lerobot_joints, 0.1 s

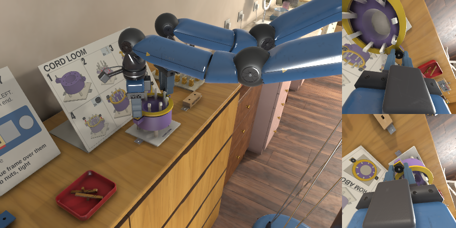R joints -20 57 49 0 -106 155, 679 5 1155, 0 0 -100, -71 70 0, 28. L joints -5 62 38 0 -100 -155, 735 161 1155, 0 0 -100, -35 94 0, 22. Torso joints 831. Camera 464 869 1676, 18 -80 -58, -97 -23 2
{"right_j1.pos": -20.2, "right_j2.pos": 56.6, "right_j3.pos": 49.4, "right_j4.pos": 0.0, "right_j5.pos": -106.0, "right_j6.pos": 154.8, "right_grip.pos": 29, "left_j1.pos": -4.7, "left_j2.pos": 62.3, "left_j3.pos": 37.6, "left_j4.pos": 0.0, "left_j5.pos": -100.1, "left_j6.pos": -154.7, "left_grip.pos": 24, "t1.pos": 831.3}

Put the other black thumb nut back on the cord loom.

{"right_j1.pos": -20.2, "right_j2.pos": 56.5, "right_j3.pos": 49.4, "right_j4.pos": 0.0, "right_j5.pos": -105.9, "right_j6.pos": 155.7, "right_grip.pos": 41, "left_j1.pos": -4.7, "left_j2.pos": 62.3, "left_j3.pos": 37.6, "left_j4.pos": 0.0, "left_j5.pos": -100.0, "left_j6.pos": -156.2, "left_grip.pos": 36, "t1.pos": 831.2}
